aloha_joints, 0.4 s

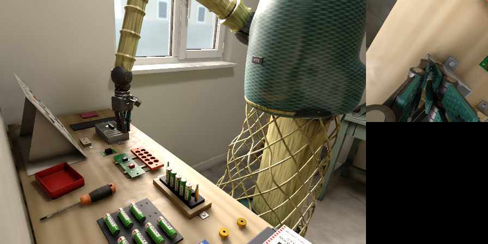R joints 121 10 7 107 -38 -18 87, 694 -232 56, 1 1 -100, 82 57 1, 7. Torso joints 750. Base. Camera 872 729 484, -41 -83 -38, -91 42 6
[2.118, 0.173, 0.121, 1.863, -0.658, -0.308, 1.512, 0.07, 0.750, 0.000, 0.000, 0.000]

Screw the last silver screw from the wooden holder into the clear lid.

[2.131, 0.071, 0.036, 1.890, -0.285, -0.245, 2.046, 0.00, 0.750, 0.000, 0.000, 0.000]
